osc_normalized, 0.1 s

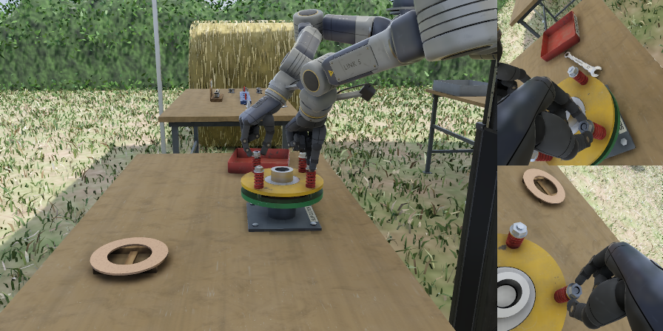R 503 -59 156, 0 0 -100, 95 31 0, 11, tips 14 29 124, 16 65 125, 7 45 63, -10 43 56, -22 42 52. L 385 60 156, 0 0 -100, -11 99 0, 4, tips 15 -32 124, 16 -59 125, 7 -44 65, -10 -42 58, -22 -41 53. Base. Camera 551 992 424, -2 -96 -28, -100 3 -1

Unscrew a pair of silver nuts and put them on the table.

[-0.002, -0.002, 0.000, 0.001, 0.000, -0.178, 0.76, 0.005, -0.010, -0.001, 0.000, 0.004, -0.007, 0.000, -0.006, 0.032, 0.000, -0.007, 0.013, 0.005, -0.012, 0.011, 0.000, 0.000, 0.000, 0.002, -0.001, 0.163, 1.00, 0.000, 0.000, 0.000, 0.000, 0.000, 0.000, 0.000, 0.000, 0.000, 0.000, 0.000, 0.000, 0.000, 0.000, 0.000, 0.000, 0.000, 0.000]
